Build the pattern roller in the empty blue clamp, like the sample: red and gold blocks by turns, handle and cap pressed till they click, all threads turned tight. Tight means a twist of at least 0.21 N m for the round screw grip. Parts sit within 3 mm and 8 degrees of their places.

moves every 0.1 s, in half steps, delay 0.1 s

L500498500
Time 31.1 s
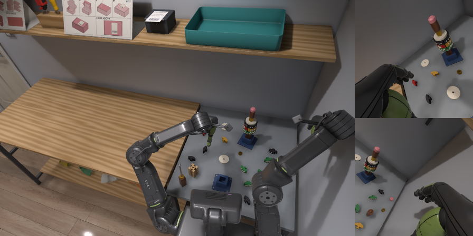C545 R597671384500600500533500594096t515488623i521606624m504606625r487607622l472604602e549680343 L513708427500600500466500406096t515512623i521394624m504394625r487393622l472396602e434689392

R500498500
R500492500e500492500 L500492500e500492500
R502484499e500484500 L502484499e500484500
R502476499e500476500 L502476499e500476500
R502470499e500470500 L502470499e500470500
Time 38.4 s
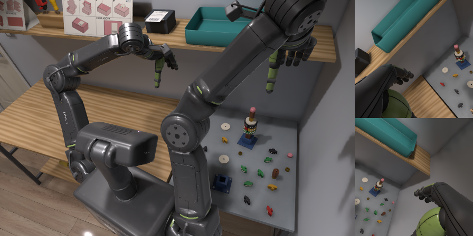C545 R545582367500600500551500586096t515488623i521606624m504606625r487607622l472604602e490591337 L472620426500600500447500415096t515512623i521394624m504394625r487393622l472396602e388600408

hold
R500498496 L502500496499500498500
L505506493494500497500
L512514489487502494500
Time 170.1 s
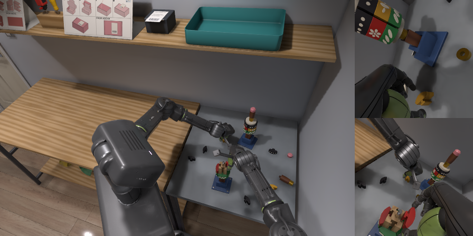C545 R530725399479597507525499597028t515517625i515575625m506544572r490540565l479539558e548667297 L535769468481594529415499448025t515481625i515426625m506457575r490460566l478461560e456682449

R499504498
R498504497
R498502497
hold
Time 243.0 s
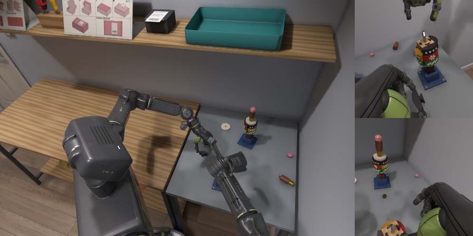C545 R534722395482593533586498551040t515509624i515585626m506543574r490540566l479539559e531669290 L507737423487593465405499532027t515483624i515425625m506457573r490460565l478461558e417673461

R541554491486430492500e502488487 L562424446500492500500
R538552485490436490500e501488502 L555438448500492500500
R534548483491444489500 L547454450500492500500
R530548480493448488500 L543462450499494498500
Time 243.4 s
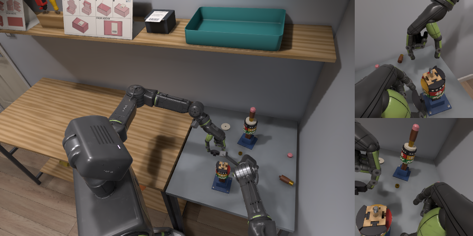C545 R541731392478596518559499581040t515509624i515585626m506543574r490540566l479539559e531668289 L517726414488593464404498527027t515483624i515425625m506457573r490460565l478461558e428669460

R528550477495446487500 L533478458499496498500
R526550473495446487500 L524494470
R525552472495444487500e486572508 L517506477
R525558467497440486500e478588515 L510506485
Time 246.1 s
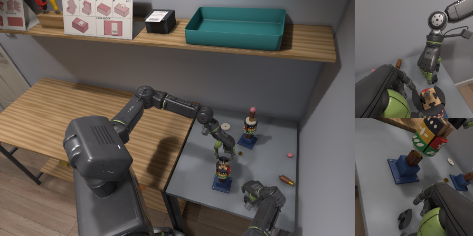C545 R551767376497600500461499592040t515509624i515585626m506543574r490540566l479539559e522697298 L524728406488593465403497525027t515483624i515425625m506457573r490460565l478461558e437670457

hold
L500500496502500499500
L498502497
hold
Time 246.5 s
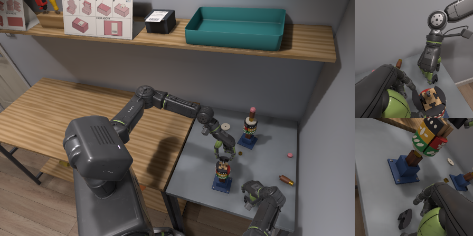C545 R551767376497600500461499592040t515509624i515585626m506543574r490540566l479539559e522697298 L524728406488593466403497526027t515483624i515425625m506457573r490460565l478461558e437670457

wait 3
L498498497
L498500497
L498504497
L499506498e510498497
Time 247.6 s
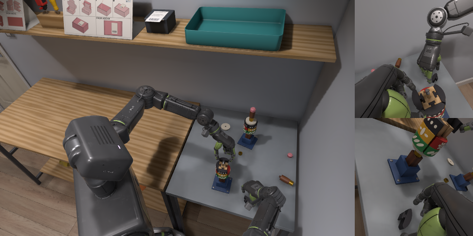C545 R551767376497600500461499592040t515509624i515585626m506543574r490540566l479539559e522697298 L524731406488593466403497525027t515483624i515425625m506457573r490460565l478461558e437670457

L498500497
hold
hold
R498508497t500504500i500498500
R496516498
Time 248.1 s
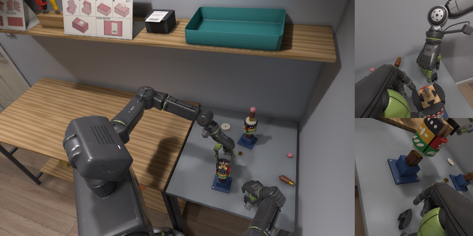C545 R551768376497600500461499592040t515509624i515585626m506543574r490540566l479539559e522698298 L524732406488593465403497525027t515483624i515425625m506457573r490460565l478461558e437670457

R496516498t500503500
R499508498499500498500t500499500i500502500
R499504498t500500499i501500500m500500499
R496500498500500500500t500501500i500497500m499500500
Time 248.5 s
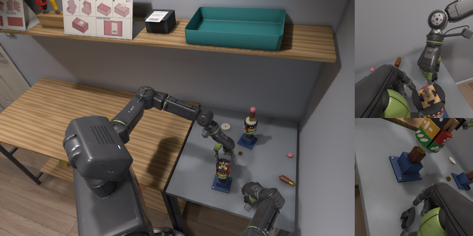C545 R551771376498600499461500592037t515512624i515584626m506543574r490540566l479539559e521699300 L524732406488593465403497525027t515483624i515425625m506457573r490460565l478461558e437670457

R498498497t500501500i500501499m500500499
Ri500498499m500500501
Rt500502500i500500499m501500500
Rt500504500i500495500m500500501
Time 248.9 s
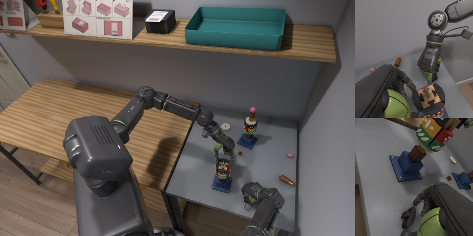C545 R551771376497600499461500592034t515514624i515582625m507543574r490540566l479539559e521699300 L524731406488593465403497525027t515483624i515425625m506457573r490460565l478461558e437670457

Rt500504500i500495500 Lt500499500i500501500
Rt500504500i500495500 Lt500501500i500499500
Rt500504500i500495500 Lt500504500i500496500
Ri500496500 Lt500506500i500494500
Rt500500499i500499500m500500499 Lt500512500i500487500m500500501r500500501l500500501
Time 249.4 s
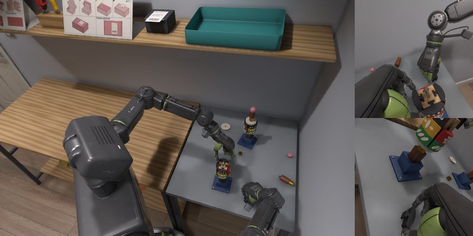C545 R551771376497600499461500592027t515518624i515576625m506543575r490540566l479539559e521699300 L524731406488593465403497525031t515485624i515422625m506457573r490460565l478461558e437670457

Rt500499500
Rt500501500m500500498r500500499l500500499
Ll501500501
hold
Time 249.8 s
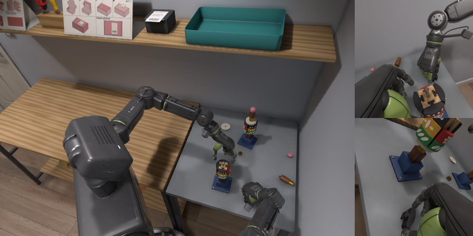C545 R551771376497600499461500592028t515517624i515576625m506543573r490540565l479539558e521699300 L524731406488593465403497525048t515496624i515411625m506457574r490460566l478461559e437670457

Ri500499500
Lm500500501
hold
hold
Ri500498500
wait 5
R496494498 L498496501
R494478501 L501496518
R492456507500502500500 L504496539500496500500
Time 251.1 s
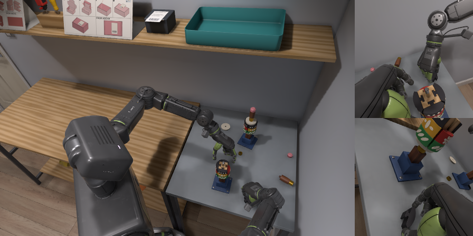C545 R551771376497600499461500592027t515517624i515576625m506543573r490540565l479539558e521698299 L524731406488593465403497525048t515497624i515410625m506457575r490460566l479461560e437670457

R486426520500510500500 L507508569496474500500i500499500
R477404529500520500500e525458472 L510522594493448500500
R469392538500528500500e527444475 L510536610491430500500
R462390542500534500500e524438486 L511540611490424499500
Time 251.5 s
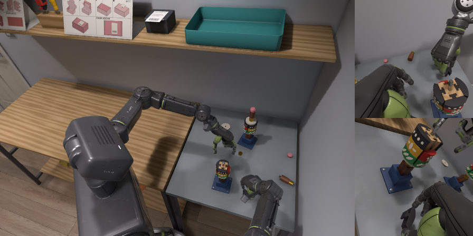C545 R547754381498600499471500596027t515517624i515576625m506543573r490540565l479539558e526690293 L527735423498591460400497499048t515497624i515410625m506457575r490460566l479461560e430671459

R457394545501538502500e520438498 L511544609491422496500
R457398545501542502500 L513544603492422493500e486532499
R452406546501546502500 L513548603493420492500e484560493
R448416546501548502500 L511550609493418492500
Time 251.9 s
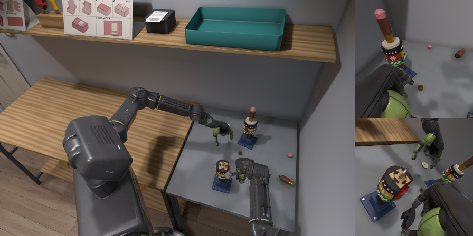C545 R538732392497600500499500600027t515517624i515576625m506543573r490540565l479539558e530675293 L531745447524588460417497444048t515497624i515410625m506457575r490460566l479461560e426678459

R454448536501538502500 L513550608495418491500
R466480524501526502500 L516550604497418490500
R481496511501514502500 L516554601499418489500
L517554598500418488500e565560456
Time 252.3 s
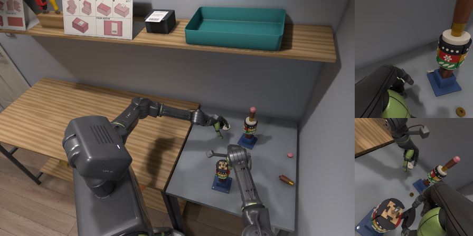C545 R530723399497600502523499597027t515517624i515576625m506543573r490540565l479539558e530670298 L534756472549585479463498407048t515497624i515410625m506457575r490460566l479461560e430691454

R498500497500500500500 L516554588501426490500e579552448
L514550577504436491500e589546438
R498498497 L509546557503454494500e582534437
L506536535e566522446
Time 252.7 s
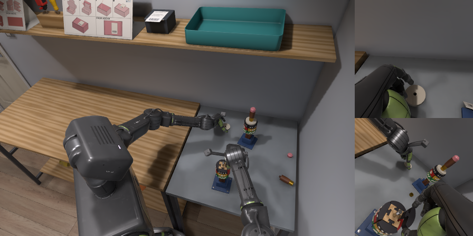C545 R529723399497600502524499597027t515517624i515576625m506543573r490540565l479539558e530670298 L538768492558581507513500401048t515497624i515410625m506457575r490460566l479461560e446700443

L504520519502494499500
hold
L498498497
hold
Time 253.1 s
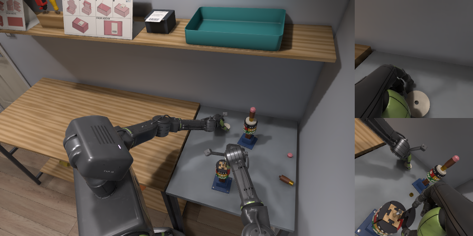C545 R529723399497600502524499597027t515517624i515576625m506543573r490540565l479539558e530670298 L539772496559580511518500402048t515497624i515410625m506457575r490460566l479461560e451701439

hold
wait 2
L497494495
hold
hold
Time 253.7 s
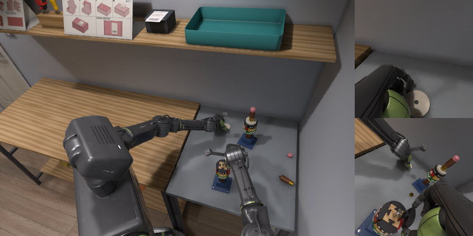C545 R529723399497600502524499597027t515517624i515576625m506543573r490540565l479539558e530670298 L539772495559580511518500402048t515497624i515410625m506457575r490460566l479461560e451701439

Rt499501500
hold
hold
R500504496501500502500t500502500
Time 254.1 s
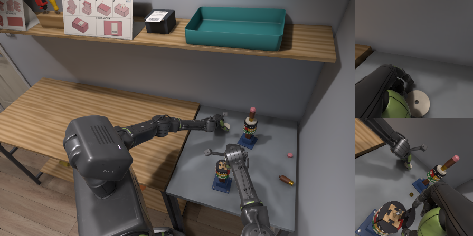C545 R529723399497600502524499597028t514517624i515576625m506543573r490540565l479539558e530670298 L539772496558580511518500402048t515497624i515410625m506457575r490460566l479461560e451701439

R500510493
R501510495501500502500
R500506496t501501500
R499504498
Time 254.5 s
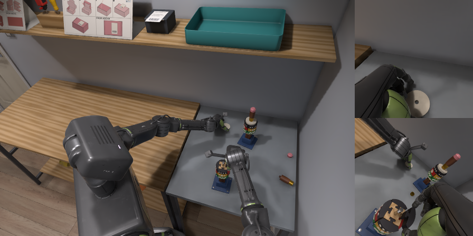C545 R530725399496600502524499597027t514517624i515576625m506543573r490540565l479539558e530671298 L539772496558580511518500402048t515497624i515410625m506457575r490460566l479461560e451701439

R498504497 L498496497
hold
hold
R499498498
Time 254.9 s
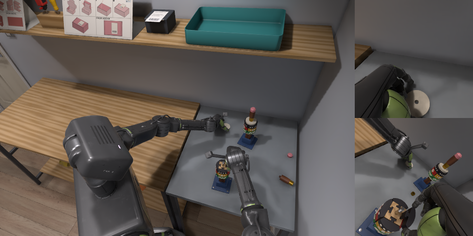C545 R530726399496600502524499597027t515517625i515576625m506543573r490540565l479539558e530672297 L539772495558580511518500402048t515497624i515410625m506457575r490460566l479461560e451701439

hold
R497500499
R496502498t500501500
R498504497
R500506496
R501508497
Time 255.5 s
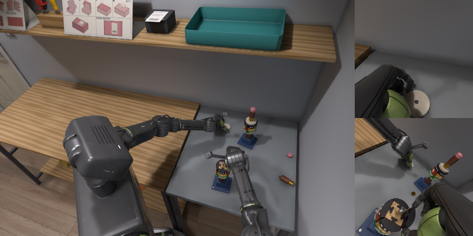C545 R530727399496600502524499597028t515517625i515576625m506543573r490540565l479539558e530673298 L539772495558580511518500402048t515497624i515410625m506457575r490460566l479461560e451701439

R499510498499502503500
R497510499
hold
R498500497
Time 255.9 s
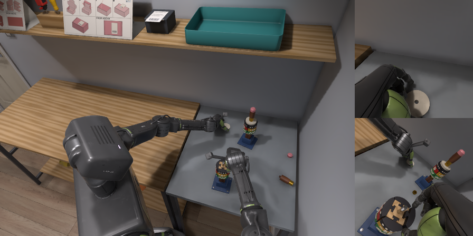C545 R530730399494600501525500597028t515517625i515576625m506543573r490540565l479539558e529674298 L539772495558580511518500402048t515497624i515410625m506457575r490460566l479461560e451701439

hold
hold
L498504497i500502500
L498510497t500498500i500503500m500500499l500500499
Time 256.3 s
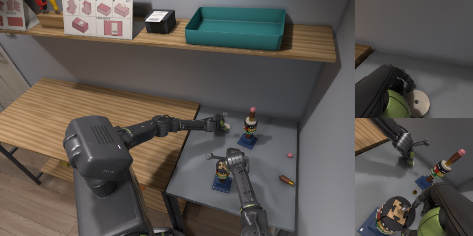C545 R530730399494600502525500597028t515517625i515576625m506543573r490540565l479539558e529674298 L539772495559580511518500402048t515497624i515410625m506457575r490460566l479461560e451702439

L498512497t500497500i500503500m500500499l500501500
L498506497t500498500i500502500l500500499
L498502497l500500501
Lt500499500m500500501
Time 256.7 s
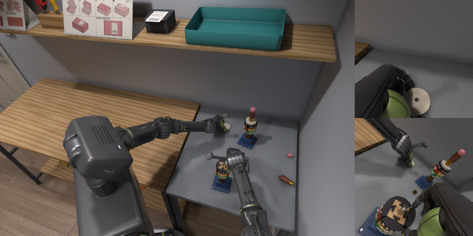C545 R530730399494600502525500597028t515517625i515576625m506543573r490540565l479539558e529674298 L539775495558580511518500402044t515494624i515413625m506457574r490460566l479461559e453703436

hold
hold
Lt500498500
hold
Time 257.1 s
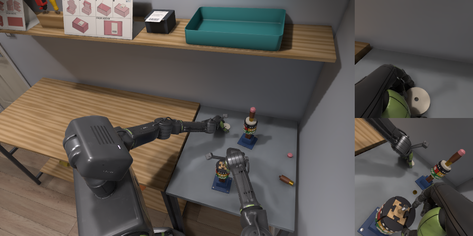C545 R530730399494600502525500597028t515517625i515576625m506543573r490540565l479539558e529674298 L539775495559580511518500402044t515494624i515413625m506457575r490460566l479461560e453703436

L496496498
Lt500499500
hold
L496496498
hold
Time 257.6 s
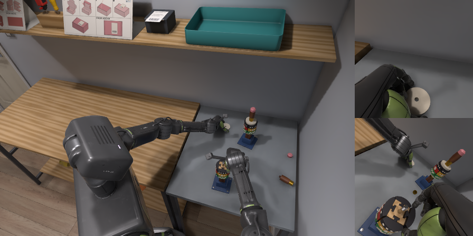C545 R530730399494600502525500597028t515517625i515576625m506543573r490540565l479539558e529674298 L539775496559580511518500402043t516493624i515413625m506457575r490460566l479461560e453703436

Lt499495500i500506500
Rt500501500i500499500
Rt500499500i500501500 Li500506500
Rt500496500i500504500 Lt499496500i500505500
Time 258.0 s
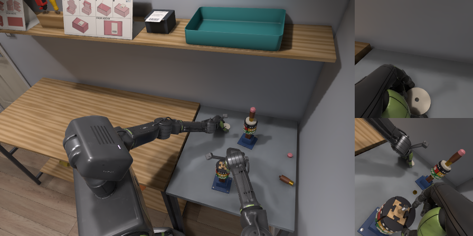C545 R530730399494600502525500597028t515517625i515576625m506543573r490540565l479539558e529674298 L539775496559580511518500402037t516489624i515419625m506457575r490460566l479461560e453703436

Rt500495500i500505500 Lt499496500i500505500
Li500505500
Rm500500501r500500501l500500501 Lt499496500i500505500
Lt499498500i500501500l500500499
Rm500500501 Lt500494500i501505500m500500497r500499498l500500498
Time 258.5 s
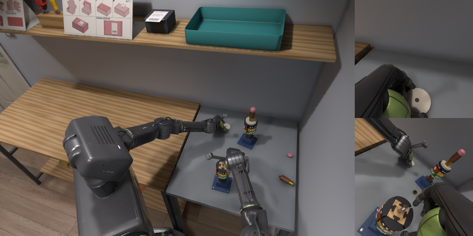C545 R530730399494600502525500597035t515512625i515581625m506543573r490540566l478539559e529674298 L539775496559580511518500402032t516487625i515423625m506457574r490460565l479461559e453703436

Rm500500501 Lr500500497l501500497
R501496497 L497494495t500493499i501506499m500500497r500500497
R508490491 L498480485t499493499m500500497r500500497l501500497
R521480484 L499462470500502500500i500506499m500500497r500500497
R534470478 L497446451500508500500t500493500m500500497r500499498l500499498
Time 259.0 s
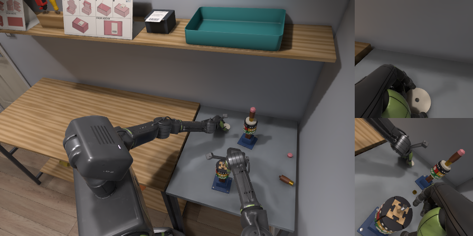C545 R531729398494600502525500597035t515512625i515581625m506543574r490540566l478539559e530673297 L539773494558580511518500402031t515486624i515424625m506457570r490460562l479461556e449702440

R545464474 L494436432500516500500
R555466471 L490428418500524500500t501493500m500499498r499499499l500499499e443470546
R562470471 L489424407500530500500e446464542
R554478478 L489424400498534501500e452464537
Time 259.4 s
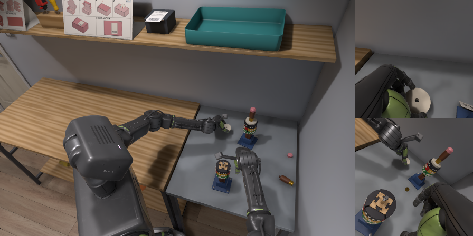C545 R542722393494600502525500597035t515512625i515581625m506543574r490540566l478539559e531670292 L537760479559580503505500400031t515486625i515424625m506456567r490459560l479460554e436696450

R538486485 L487428397498538501500e457468529
R520494491 L485428398500538500500e463468524
L484428396499540498500e470468520
L483432394498540501500
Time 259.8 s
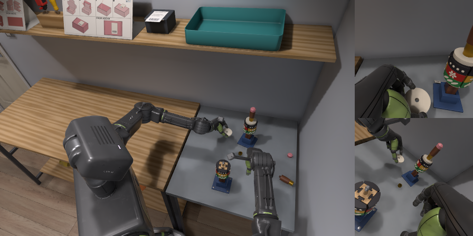C545 R549720391494600502525500597035t515512625i515581625m506543574r490540566l478539559e531670292 L535744457558581488479500402031t515486625i515424625m506456567r490459560l479460554e427689456

L483432394498540501500
L483432394499542498500
L481434394499542498500
L477436391500542500500e498472508
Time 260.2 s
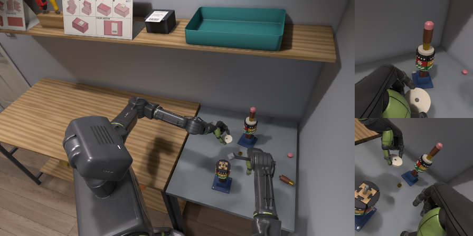C545 R549720391494600502525500597035t515512625i515581625m506543574r490540566l478539559e531670292 L530730434552580470451500413031t515486625i515424625m506456567r490459560l479460554e423684458

L477440391500542500500e506472506
L475450392500538500500
L475460397498532501500
L477480416498520501500
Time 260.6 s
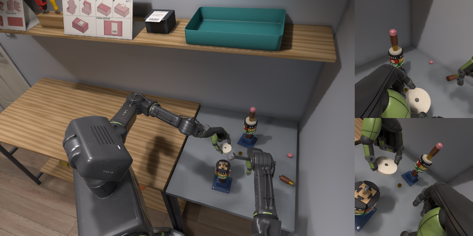C545 R549720391494600502525500597035t515512625i515581625m506543574r490540566l478539559e531670292 L525719411541581457428500430031t515486625i515424625m506456567r490459560l479460554e425680459

L483498443
L491506468
L495502487
L498498497
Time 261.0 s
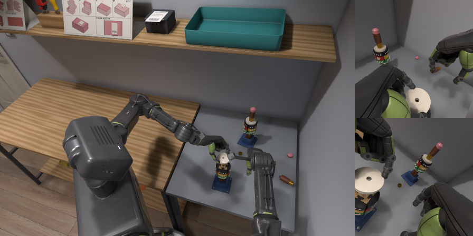C545 R549720391494600502525500597035t515512625i515581625m506543574r490540566l478539559e531670292 L522719401538580454424499435031t515486625i515424625m506456567r490459560l479460554e427682458

hold
Lt502494499r500499499l500500499
hold
hold
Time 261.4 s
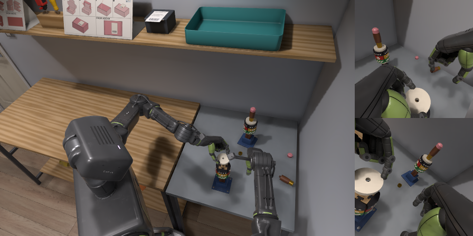C545 R549720391494600502525500597035t515512625i515581625m506543574r490540566l478539559e531670292 L522718401538580454424499435032t516486624i515424625m506456567r490458559l478460553e427682458

L501500497
hold
hold
hold
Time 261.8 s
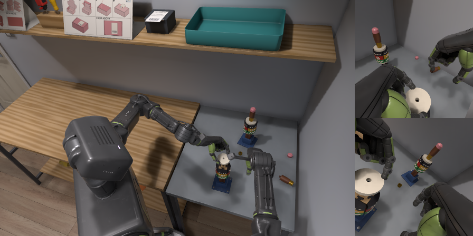C545 R549720391494600502525500597035t515512625i515581625m506543574r490540566l478539559e531670292 L522719401538580454424499435032t517486624i515424625m506456567r490458559l478460553e427682458

L500510496502500499500
L500522496
L500518496502500499500t499494500
L499508498
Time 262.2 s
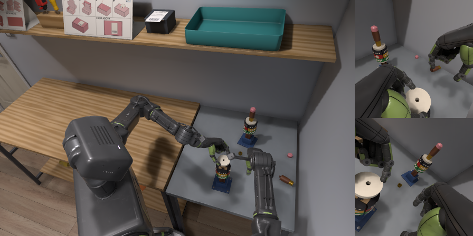C545 R549720391494600502525500597035t515512625i515581625m506543574r490540566l478539559e531670292 L522722400539580455424500435032t516486624i515424625m506456567r490458559l478460553e427684457

L499506498
L499510498
L498518497
L498524497
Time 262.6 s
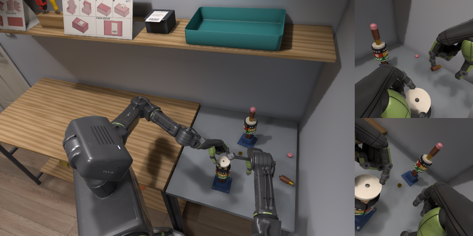C545 R549720391494600502525500597035t515512625i515581625m506543574r490540566l478539559e531670292 L522726400539580455424500435032t515487625i515424625m506456567r490458559l478460553e427685457

L499528498e499508498
L499528498e501508497
L499516498
hold
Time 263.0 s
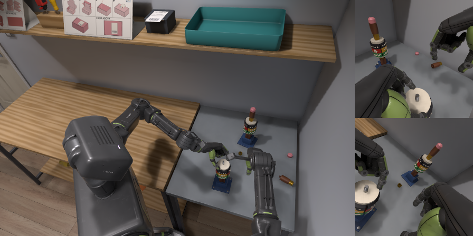C545 R549720391494600502525500597035t515512625i515581625m506543574r490540566l478539559e531670292 L522731400539580455424500435032t516487625i515424625m506456567r490458559l478460553e427687456

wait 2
Lt500497500i500503500
L499498498502502499500t501500500i500501500
Lt500502500i500498500
L497496499t500504500i500496500
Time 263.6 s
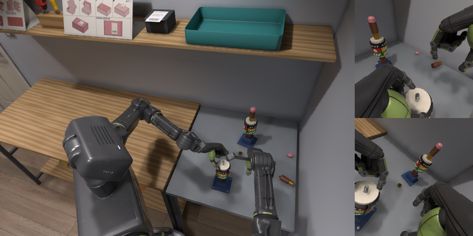C545 R549720391494600502525500597035t515512625i515581625m506543574r490540566l478539559e531670292 L522731401539581455424501435033t516488625i515423625m506456567r490458559l478460553e427687457

L487490510t499508500i500489500m500500502r500500502l500500502
L480486525498498501500t499506500i500491500m500501504l500500503
L475492553t499503500m500501505l500500503
L480504578501502502500m500500505r500500502
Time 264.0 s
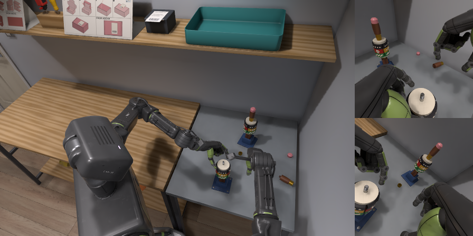C545 R549720391494600502525500597035t515512625i515581625m506543574r490540566l478539559e531670292 L520729405539580455424500435044t515494625i515413625m506456570r490458561l478460556e420684459

L504526588508512507500t500499500m500500503l500500502
L533548585516522512500m500500502r500500502e515480503
L555562572521528513500r500500502e554486497
L569564560524532514500r500500502l501500501e575496490
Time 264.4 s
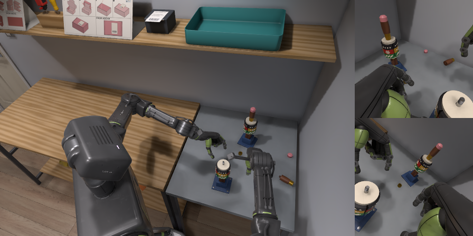C545 R549720391495600502525500597035t515512625i515581625m506543574r490540566l478539559e531670292 L522737424528586457417499444044t515494625i515413625m506457574r490458563l478460558e421679460

L572568549527534515500e592504480
L575568542528532512500r500501501e602508469
L577570539528530509500r500501501l500501501
R498496497 L575572535527528507500
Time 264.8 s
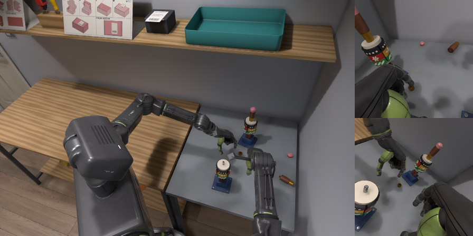C545 R549720391494600502525500597035t515512625i515581625m506543574r490540566l478539559e531670292 L538753435510594469406499466044t515494625i515413625m506457574r490459565l478460559e442681454

L568570530522524506500r500501501
L558566525519520505500
L539552519513512502500l501500500
L519538512
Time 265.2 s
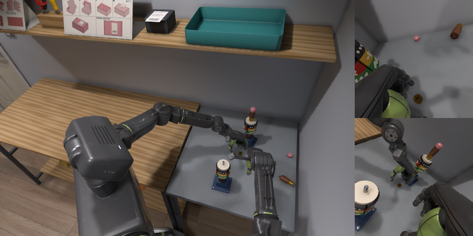C545 R549720391494600502525500597035t515512625i515581625m506543574r490540566l478539559e531670292 L552768442502598482402499482044t515494625i515413625m506457574r490460566l478461559e458691440

L503520505
hold
hold
L498498497
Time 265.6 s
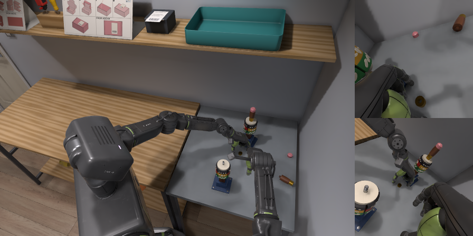C545 R549720391494600502525500597035t515512625i515581625m506543574r490540566l478539559e531670292 L554772444502598482401499483044t515494625i515413625m506457574r490460566l479461559e460693437

hold
hold
hold
hold
